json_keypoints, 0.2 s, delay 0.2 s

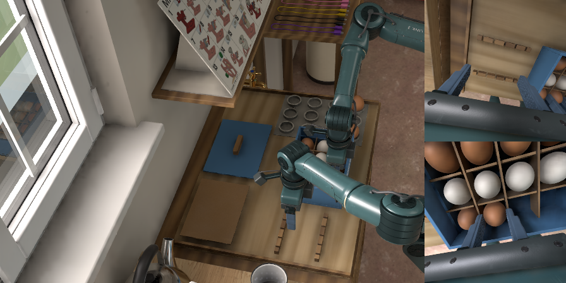R 423 -51 68, 0 0 -100, -20 -98 0, 40. L 539 144 140, 0 0 -100, -19 -98 0, 86. Base. Camera 513 1111 1428, 15 -68 -72, -99 -10 -11
{"right": {"points": [423.5, -50.8, 188.0, 429.3, -21.4, 68.0, 417.6, -79.8, 67.9]}, "left": {"points": [538.8, 143.3, 259.8, 528.7, 91.5, 139.6, 548.9, 195.9, 140.0]}, "base": [0.0, 0.0, 0.000]}

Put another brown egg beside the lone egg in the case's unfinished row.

{"right": {"points": [423.7, -51.0, 188.0, 431.1, -14.2, 68.1, 416.4, -87.4, 68.0]}, "left": {"points": [539.0, 143.2, 259.6, 528.8, 91.5, 139.5, 549.1, 195.8, 139.8]}}
